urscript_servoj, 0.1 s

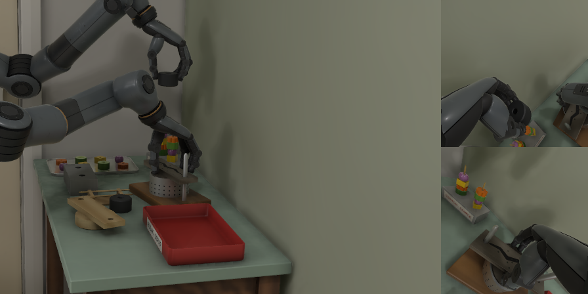R joints 62 25 -54 76 42 -65 38, 706 16 881, 0 1 -100, 93 36 0, 60, tips 17 8 124, 27 85 125, 6 84 125, -16 84 121. L joints 63 23 -17 81 27 -99 29, 712 151 1078, 0 0 -100, -100 2 0, 42, tips 16 -16 123, 26 -75 125, 6 -73 125, -14 -67 121. Torso joints 586. Camera 475 -1632 1344, 20 95 -24, 98 -19 5
servoj([1.0893, 0.4329, -0.9491, 1.3266, 0.7385, -1.1415, 0.6643]) # right
rq_move(97) # right
set_thumb([0.017, 0.008, 0.124]) # right
set_index([0.027, 0.085, 0.125]) # right
set_middle([0.006, 0.084, 0.125]) # right
set_ring([-0.016, 0.084, 0.121]) # right
servoj([1.1068, 0.4097, -0.2960, 1.4207, 0.4681, -1.7301, 0.4983]) # left
rq_move(144) # left
set_thumb([0.016, -0.016, 0.123]) # left
set_index([0.026, -0.075, 0.125]) # left
set_middle([0.006, -0.073, 0.125]) # left
set_ring([-0.014, -0.067, 0.121]) # left
set_torso([0.586])

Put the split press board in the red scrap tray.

servoj([1.0883, 0.4326, -0.9503, 1.3259, 0.7387, -1.1419, 0.6642]) # right
rq_move(116) # right
set_thumb([0.017, 0.015, 0.124]) # right
set_index([0.027, 0.082, 0.125]) # right
set_middle([0.006, 0.082, 0.125]) # right
servoj([1.1093, 0.4096, -0.2954, 1.4196, 0.4688, -1.7316, 0.4981]) # left
rq_move(183) # left
set_thumb([0.018, -0.036, 0.120]) # left
set_index([0.025, -0.062, 0.122]) # left
set_middle([0.006, -0.067, 0.123]) # left
set_ring([-0.015, -0.067, 0.121]) # left
